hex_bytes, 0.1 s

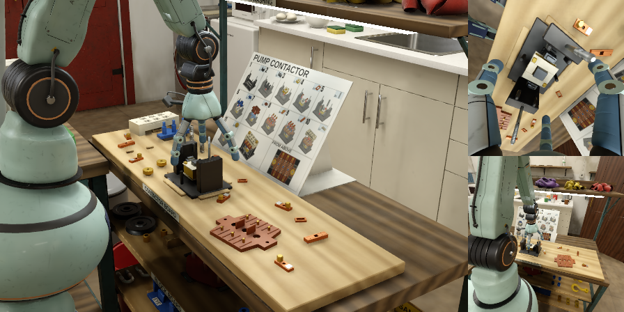R -70 481 1228, 4 100 3, 81 -5 58, 142, tips 0 -81 147, 70 40 147, -70 40 147. Base. Camera 589, 0 37 93, 100 0 0

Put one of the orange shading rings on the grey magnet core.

80080D79F800800800231800800800800800800800800800800800800
